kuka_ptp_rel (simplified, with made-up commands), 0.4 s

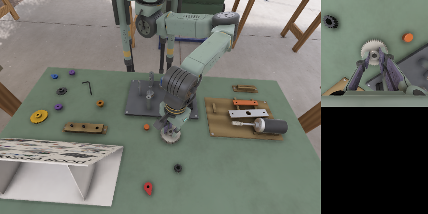R joints -52 104 88 97 76 91 6, 745 22 879, 0 0 -100, -78 -62 0, 24. Torso joints 607. Base. Camera 1026 -79 1411, -59 12 -80, 14 99 4

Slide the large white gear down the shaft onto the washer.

PTP_REL {A1 -2.48, A2 4.45, A3 -6.39, A4 3.12, A5 -5.52, A6 4.23, A7 1.21}
GRIP(13.9)
